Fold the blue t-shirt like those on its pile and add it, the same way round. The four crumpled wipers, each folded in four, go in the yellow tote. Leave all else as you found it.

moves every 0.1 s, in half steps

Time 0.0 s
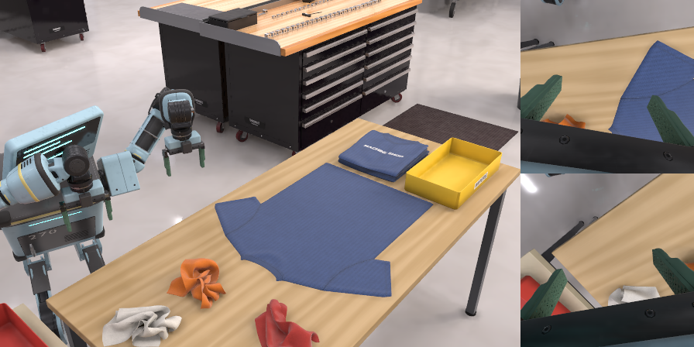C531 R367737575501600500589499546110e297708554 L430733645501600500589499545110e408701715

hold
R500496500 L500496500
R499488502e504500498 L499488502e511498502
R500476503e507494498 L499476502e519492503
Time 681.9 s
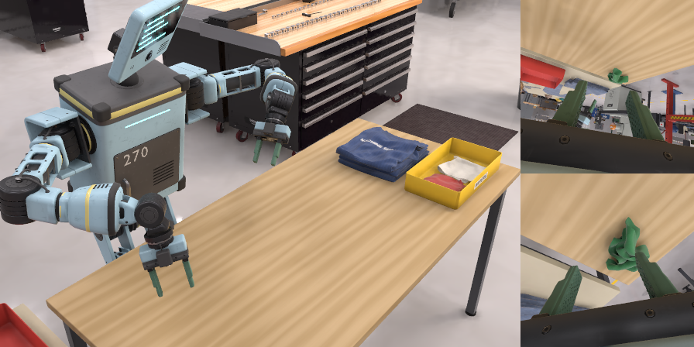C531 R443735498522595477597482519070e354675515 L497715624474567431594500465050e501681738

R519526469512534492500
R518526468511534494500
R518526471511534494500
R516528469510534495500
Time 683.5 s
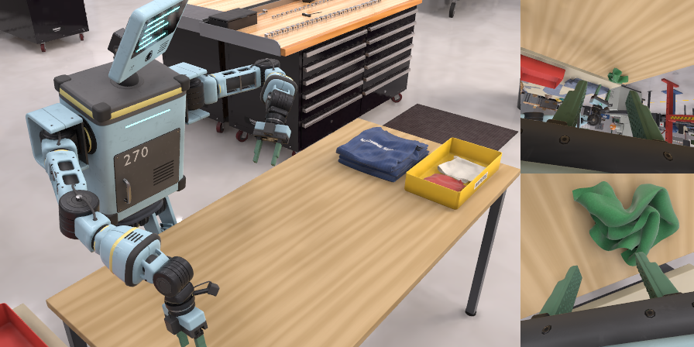C531 R454760472515598486567479429070e383692523 L497715624474567431594500465050e501681738

hold
hold
R503498503500508500490
R506498508503518500500
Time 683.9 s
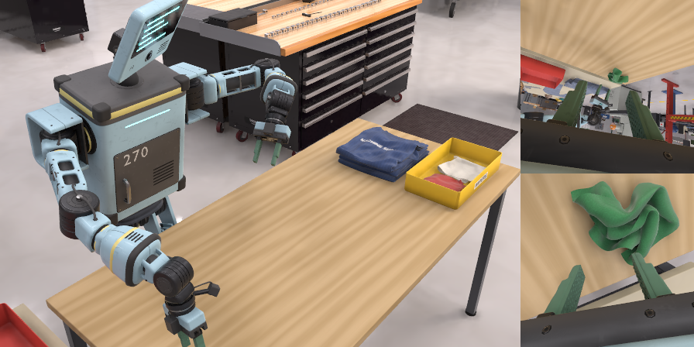C531 R454760473515598486564479426060e383692523 L497715624474567431594500465050e501681738

R511498512506526500500
R512498516507534498500
R515498519507538498500
R514498518507538498500
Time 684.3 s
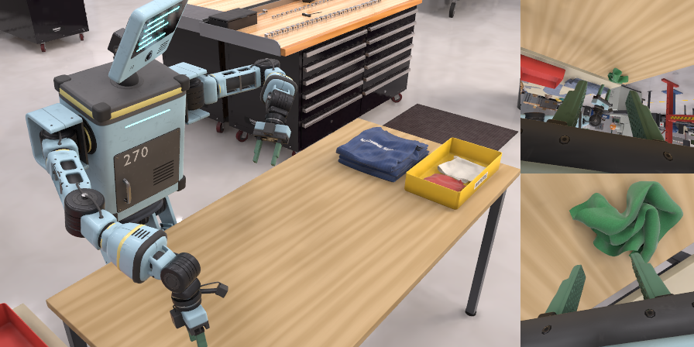C531 R457759476513598487543483411060e386692524 L497715625474567431594500465050e502681738

R514498518507538498500
R514498518507538498500
R514498518506538500500
R515498519506538500500
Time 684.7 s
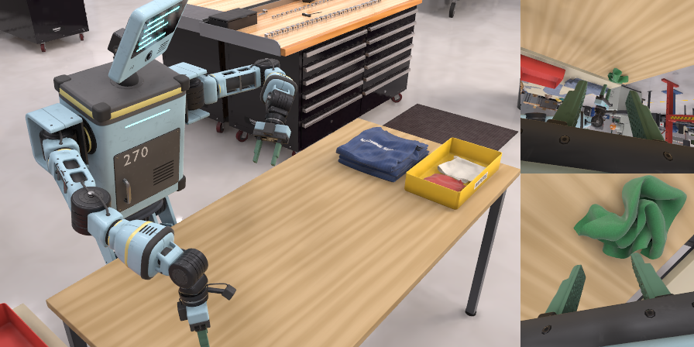C531 R460759480511599489516487402060e389692526 L497715624474567431594500465050e501681738

R514498518507538498500
R512498516505536497500
R511500515504530498500
R508500512504522498500
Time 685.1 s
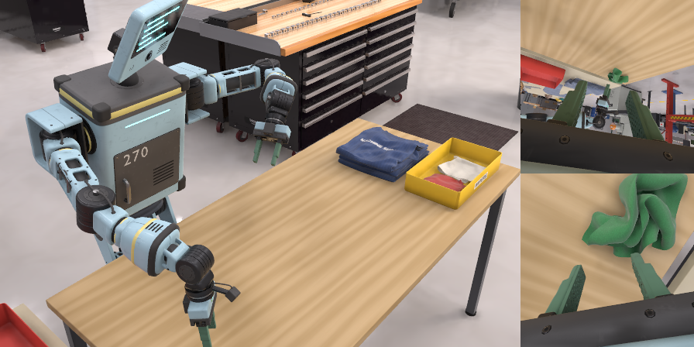C531 R463759483510599490491491401060e392692528 L497715624474567431594500465050e501681738

R505500507
R502500501
R500500500500500500500
hold
hold
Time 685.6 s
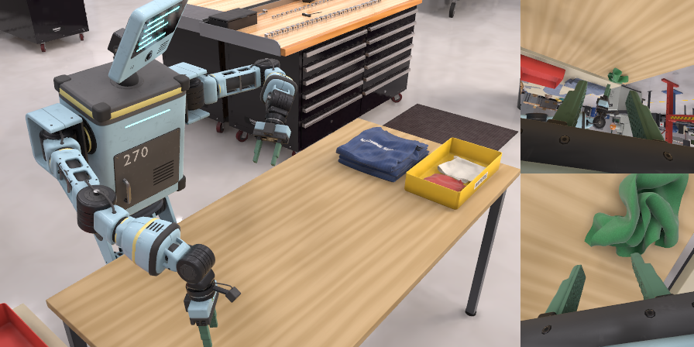C531 R463759484510599491488492401060e392692528 L497715624474567431594500465050e501681738

R502502501498508499496
R503504505500516497500
R505508510500526494500e487494491
R505510512499534492500e484492488
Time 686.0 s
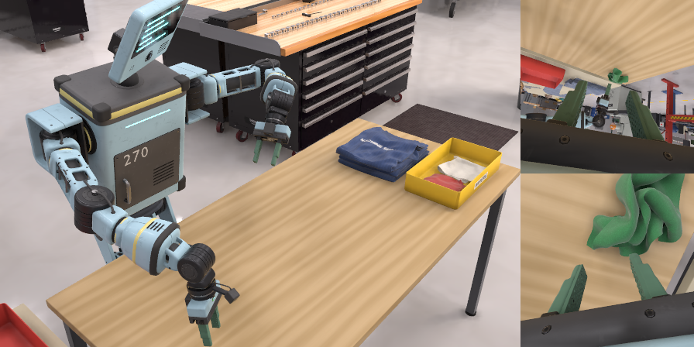C531 R464760485512599488473492404056e391692527 L497715625474567431594500465050e502681738

R507508514498536490500e482496490
R508506512498536490500
R505510512499536492500
R506512511499536492500
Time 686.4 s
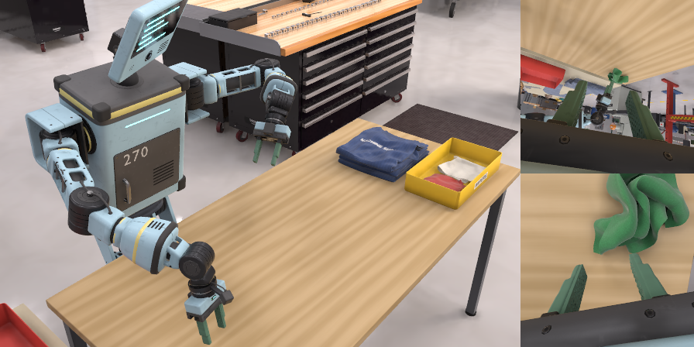C531 R466762488515598484448494415056e388691525 L497715625474567431594500465050e501681738

R506508508498536490500
R505510507498536490500
R505510507498536490500
R505510507499536492500
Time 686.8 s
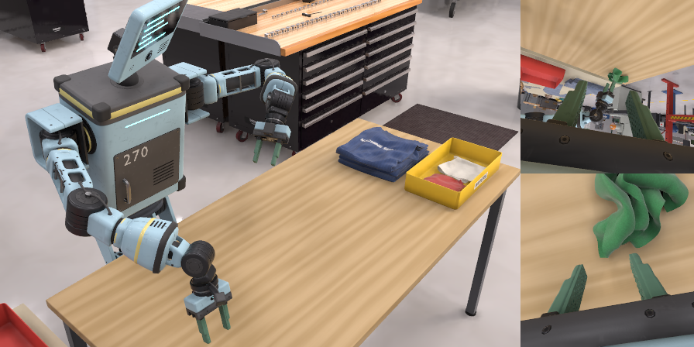C531 R467764489517596478427497432056e386692525 L497715625474567431594500465050e501681738

R503510505499536492500
R502510504498536490500
R502510501498536490500
R501512498499536492500
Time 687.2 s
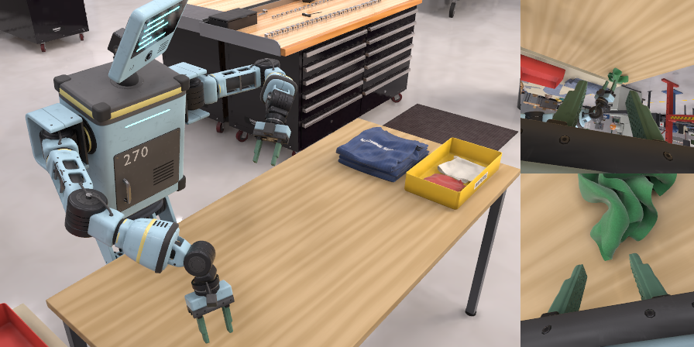C531 R467766490517595472411503454056e386692525 L497715625474567431594500465050e501681738

R503520497495536493500
R502530491494538495500
R503534487491536495500
R505536483490534496500
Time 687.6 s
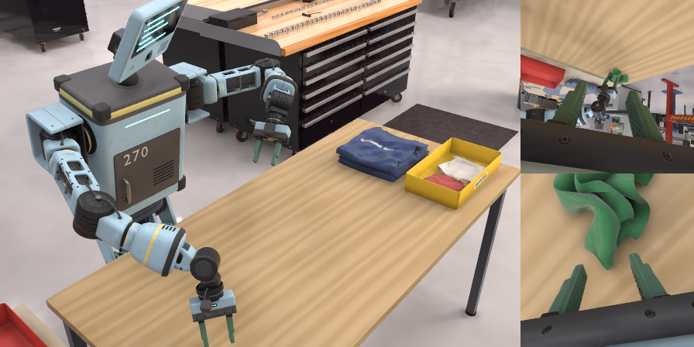C531 R468772488513592464402505479056e390696527 L497715625474567431594500465050e501681738

R505536483494526498500
R505534486496516499500
R503534487
R503532487
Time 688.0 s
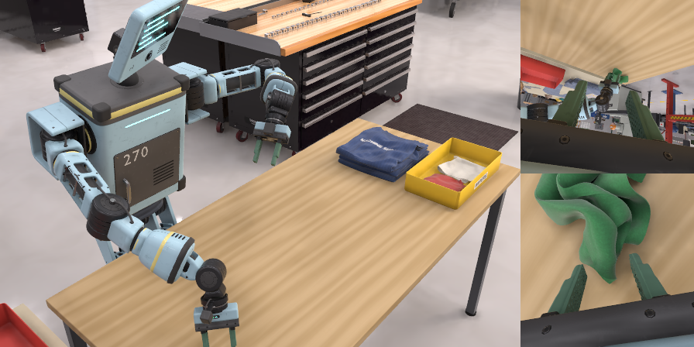C531 R469780485509591460401505489056e396702533 L497715625474567431594500465050e501681738

R503524487
R502518491
R501510496
hold
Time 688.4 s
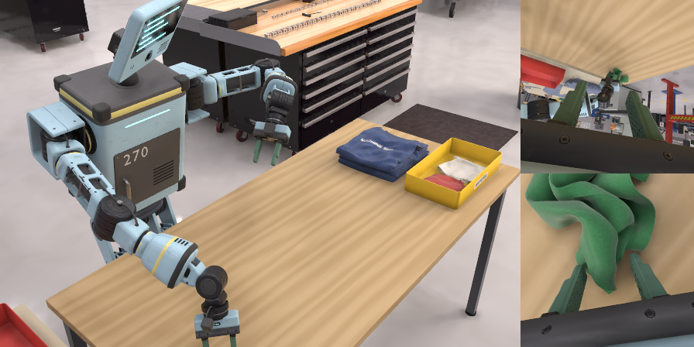C531 R469783483509591460401505489056e399705537 L497715624474567431594500465050e501681738

hold
hold
R500500500500500500460
R500500500500500500460
R500500500500500500460
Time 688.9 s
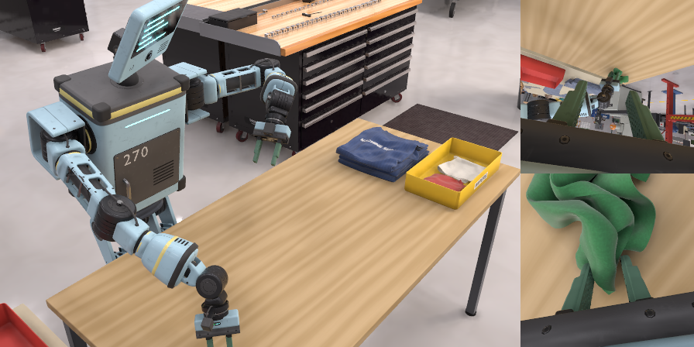C531 R469783483509591460401505489027e399705537 L497715625474567431594500465050e501681738

R500500500500500500490
R500500500500500500490
R500500500500500500493
R500500500500500500490
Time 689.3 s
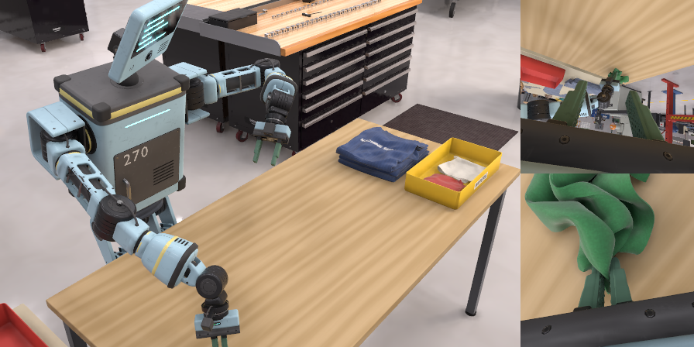C531 R469783483509591460401505489005e399705537 L497715625474567431594500465050e501681738

R500500500500500500495
hold
R500500500500500500495
hold
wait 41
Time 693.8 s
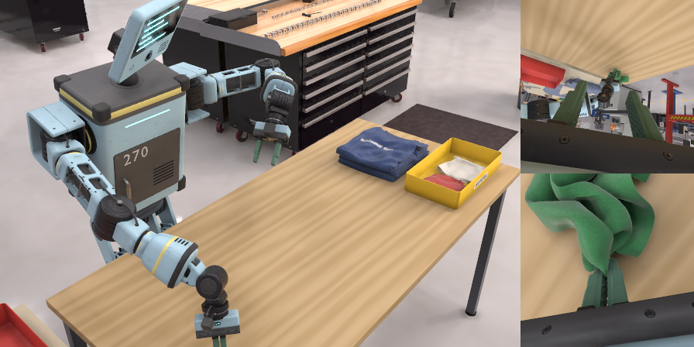C531 R469783483509591460401505489004e399705537 L497715625474567431594500465050e501681738

R499488502503498500500
R500474503
R500458506503496503500
R499450513505494504500
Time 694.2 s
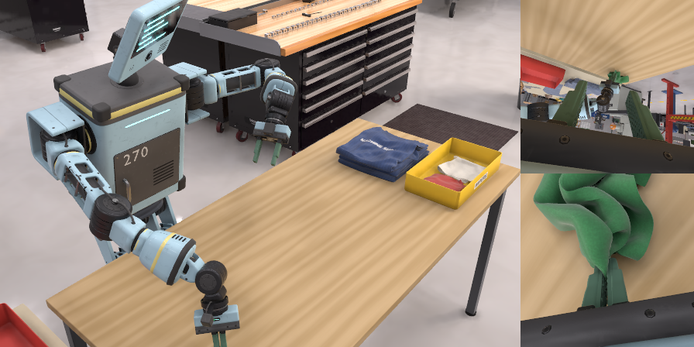C531 R469778484509592462401505487004e397702534 L497715624474567431594500465050e501681738

R501444514
R498444514504496501500
R498446514504496501500
R500444516503496503500
